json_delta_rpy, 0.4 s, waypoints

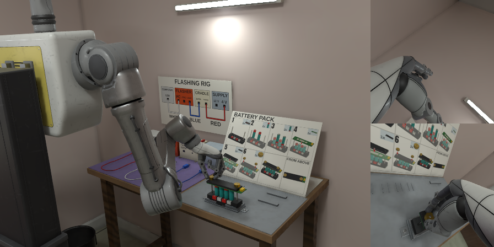R 481 -276 104, 0 0 -100, 60 -80 0, 13, tips 16 36 134, 26 65 136, 7 65 135, -11 46 60. L 515 352 608, 81 -56 17, -47 -80 -36, 104, tips 9 10 133, 25 -112 135, 7 -113 135, -11 -113 131. Base. Camera -580 -920 662, 79 56 -27, 56 -82 -6

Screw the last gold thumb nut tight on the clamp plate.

{"right": {"position": {"x": 0.7, "y": 0.6, "z": 0.3}, "rotation": {"roll": -0.3, "pitch": 0.2, "yaw": 0.9}, "grip": 0.14, "thumb": {"thumb_x": 0.0, "thumb_y": -0.9, "thumb_z": 0.1}, "index": {"index_x": 0.2, "index_y": 1.2, "index_z": 0.1}, "middle": {"middle_x": 0.0, "middle_y": 1.1, "middle_z": 0.0}, "ring": {"ring_x": 0.0, "ring_y": -0.8, "ring_z": 0.5}}, "left": {"position": {"x": -0.1, "y": 0.1, "z": 0.0}, "rotation": {"roll": 0.1, "pitch": -0.1, "yaw": 0.0}}, "base": {"forward": 0.0, "left": 0.1, "turn_left": 0.0}}
